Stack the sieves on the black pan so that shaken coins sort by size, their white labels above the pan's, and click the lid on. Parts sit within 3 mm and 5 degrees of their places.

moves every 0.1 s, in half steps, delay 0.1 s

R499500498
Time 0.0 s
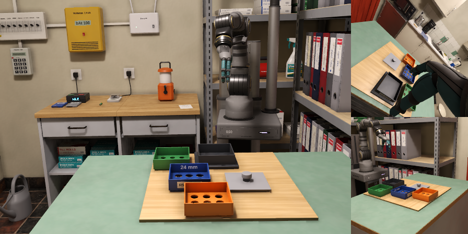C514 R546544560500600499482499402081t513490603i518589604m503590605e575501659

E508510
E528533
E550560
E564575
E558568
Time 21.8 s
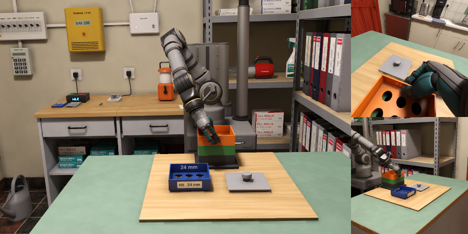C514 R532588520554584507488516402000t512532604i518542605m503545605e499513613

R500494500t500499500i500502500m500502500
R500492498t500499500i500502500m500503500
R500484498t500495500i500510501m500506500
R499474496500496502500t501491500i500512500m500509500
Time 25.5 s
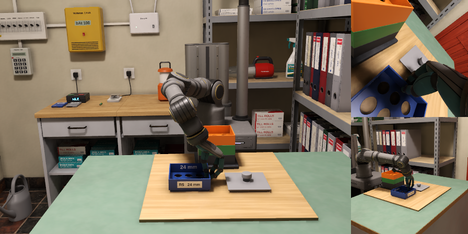C514 R524607492484599501599516497000t512533605i518542606m504544604e501551567

Rt505532482i497479488m500492496
Ri497478488
hold
Rt506532483i497479489
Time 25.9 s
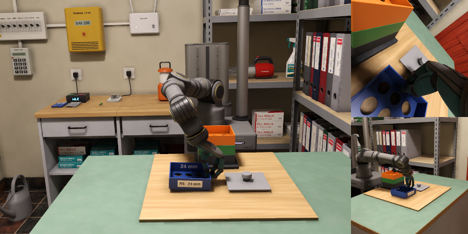C514 R524607492484599501599516497000t512533605i518543606m503544604e501551567

hold
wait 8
R498474500
R498444500
R498402498e514470499
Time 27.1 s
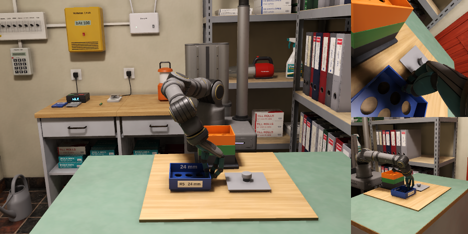C514 R523606492484599501599516497000t513534605i518543606m502544604e501551567

R500372500500502500500e524462499
R504358501500520500500
R508360500500540500500
R511386502500566498500
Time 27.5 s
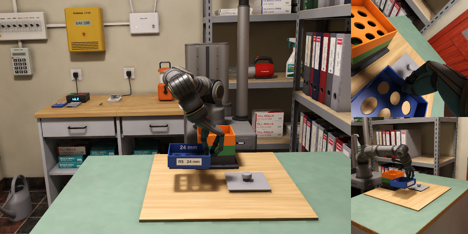C514 R524587492485599501599515492000t513534605i518543606m502544604e504546568

R509418504498586498500
R506450507497598497500
R500472510495604497500e472422582
R493486514495606497500e487422585
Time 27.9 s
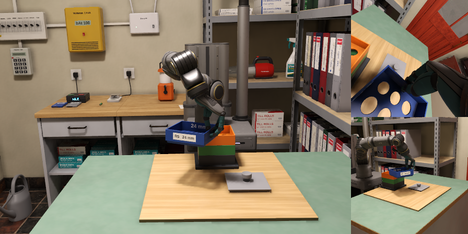C514 R525574492487599506586514451000t513534605i518543606m502544604e501534575

R488494519496606499500e506420583
R483496526496606499500
R480498531496606499500
R476498540496606499500
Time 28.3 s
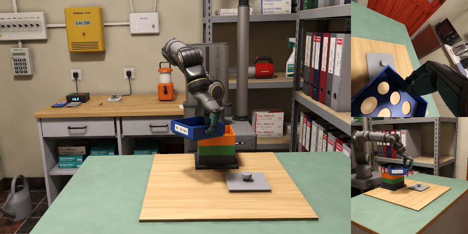C514 R524572495492599510545512412000t513534605i518543606m502544604e501522588

R474498547496606501500
R474496555496606501500
R473496562497606503500
R475494569495606503500
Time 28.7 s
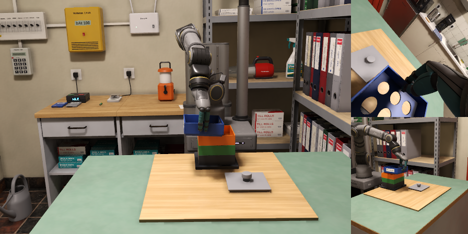C514 R520572503498599510491510401000t513534605i518543606m502544604e513509600

R476494575497606503500
R480494583497606503500
R485494589497606505500
R491494594499606506500
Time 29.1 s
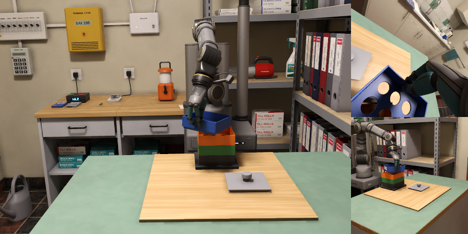C514 R516572515503600508439508421000t513534605i518543606m502544604e529502608

R496494599499606506500
R503496602501604506500
R509496603501602504500
R513496591501588504500
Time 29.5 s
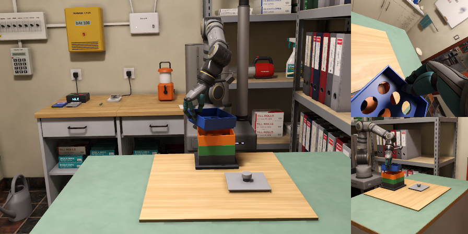C514 R516571530504600505406505466000t513534605i518543606m502544604e538501614

R514496573503570503500
R511498547502544502500e515500505
Re508500498
R502500508502510500500
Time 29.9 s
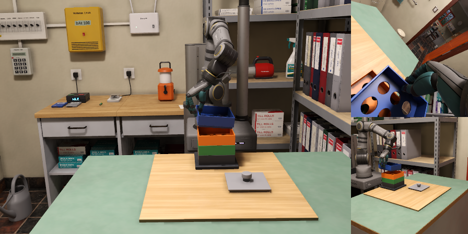C514 R518571541504600504400504502000t513534605i518543606m502544604e542501617

hold
hold
hold
R499506488497500497500
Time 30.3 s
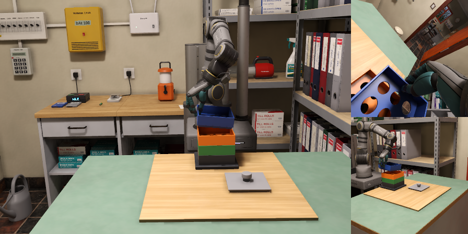C514 R518571542504600504400504505000t513534605i518543606m502544604e543501616

R499512476494500493500
R497518468
R497522468497500497500
R499520476
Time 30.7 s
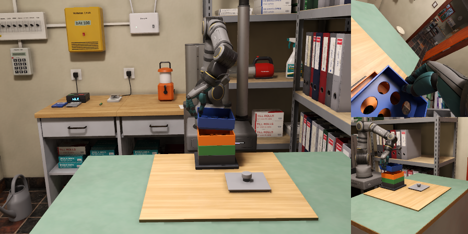C514 R518573538506600502400506505000t513534605i518543606m502544604e540501614

R500518484
R504512491
R505510497502500498500
R502512500502500491500
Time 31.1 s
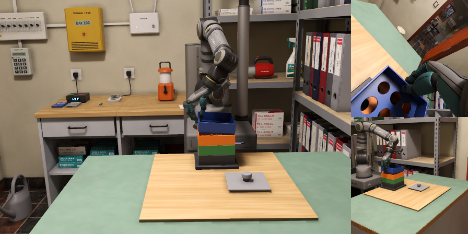C514 R518576536506600502400506505000t513534605i518543606m502544604e534501610

R498516498501500485500
R495514495499502486500
R494510491
R495508495493502495500
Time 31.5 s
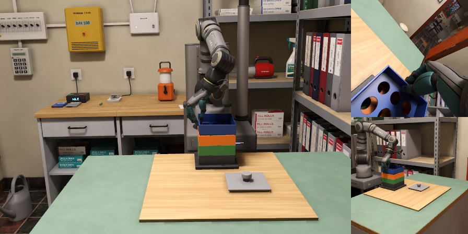C514 R518578536512599502401512505000t513534605i518543606m502544604e533502610

R496508501487502499500
R497508507488500501500
R499504506490498500500
R497502505
